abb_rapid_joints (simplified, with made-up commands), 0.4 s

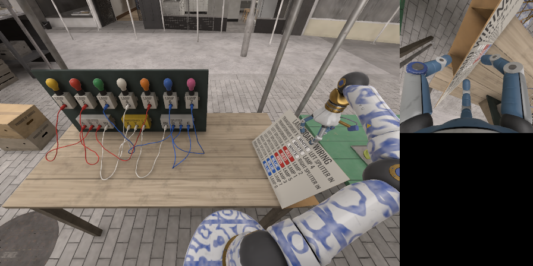R joints 74 64 88 65 115 -99 77, 491 -352 274, 1 1 -100, -10 99 1, 63, tips 0 -40 146, 34 20 146, -34 20 147. Torso joints 569. Base. Head 0 46. Camera 21 151 774, 70 0 -72, 0 -100 0
MoveAbsJ [73.6,63.6,88.0,64.5,115.3,-99.1,76.8], v10, fine, tool0;
g_MoveTo 63.2;
Set_thumb [0.0,-39.7,146.3];
Set_index [34.3,19.7,146.2];
Set_middle [-34.2,19.9,146.6];
Set_torso [568.7];
Set_base [0.0,0.0,0.0];
Set_head [0.0,45.9];

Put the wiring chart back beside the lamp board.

MoveAbsJ [76.5,65.4,87.0,74.1,115.1,-93.5,82.1], v150, fine, tool0;
g_MoveTo 64.9;
Set_thumb [0.0,-40.3,146.2];
Set_index [35.3,20.3,146.1];
Set_middle [-35.3,20.4,146.5];
Set_head [-0.2,45.9];
